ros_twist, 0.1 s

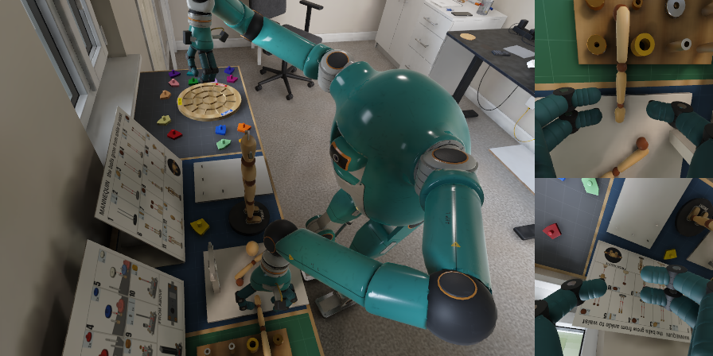R 484 -313 353, 15 11 -98, -29 96 6, 32, tips 0 -25 129, 12 24 131, -12 23 130. L 493 266 72, 20 17 -97, 97 -20 17, 42, tips 0 30 129, 12 -29 131, -12 -29 130. Base. Camera 606 513 822, -27 -62 -73, -93 35 4

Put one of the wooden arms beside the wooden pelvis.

right_twist: {linear: {x: 0.000, y: 0.000, z: 0.000}, angular: {x: 0.00, y: 0.00, z: 0.00}}
right_gripper: {position: 0.031}
right_thumb: {thumb_x: 0.000, thumb_y: 0.000, thumb_z: 0.000}
right_index: {index_x: 0.000, index_y: 0.000, index_z: 0.000}
right_middle: {middle_x: 0.000, middle_y: 0.000, middle_z: 0.000}
left_twist: {linear: {x: 0.012, y: 0.019, z: -0.026}, angular: {x: 0.00, y: 0.00, z: 0.00}}
left_gripper: {position: 0.042}
left_thumb: {thumb_x: 0.000, thumb_y: 0.000, thumb_z: 0.000}
left_index: {index_x: 0.000, index_y: 0.000, index_z: 0.000}
left_middle: {middle_x: 0.000, middle_y: 0.000, middle_z: 0.000}
cmd_vel: {linear: {x: 0.000, y: 0.000}, angular: {z: 0.00}}
